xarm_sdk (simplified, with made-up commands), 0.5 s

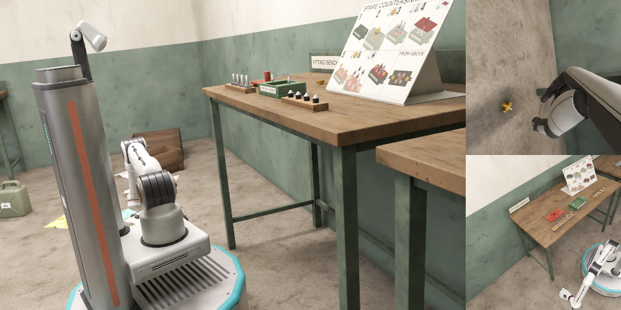R 332 506 140, 18 -58 -79, 97 25 3, 26, tips 22 33 176, 22 99 178, 9 62 105, -14 57 93, -30 56 84. Base. Camera -375 -1227 1058, 50 82 -28, 83 -55 -11
arm.set_servo_cartesian([332.4, 505.8, 139.8, 177.7, 37.5, 103.0])
arm.set_gripper_position(160)
arm.move_thumb(21.7, 33.5, 176.2)
arm.move_index(21.8, 99.2, 177.8)
arm.move_middle(9.1, 61.7, 104.8)
arm.move_ring(-14.2, 56.9, 93.4)
arm.move_little(-29.9, 55.8, 84.3)
base.move(0.0, 0.0, 0.0)

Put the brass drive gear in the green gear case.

arm.set_servo_cartesian([330.8, 509.7, 123.6, 177.7, 37.3, 103.2])
arm.set_gripper_position(172)
arm.move_thumb(21.9, 32.0, 176.7)
arm.move_index(21.5, 101.0, 178.2)
arm.move_middle(8.7, 61.8, 105.0)
arm.move_ring(-13.9, 57.0, 94.0)
arm.move_little(-29.5, 55.9, 84.5)
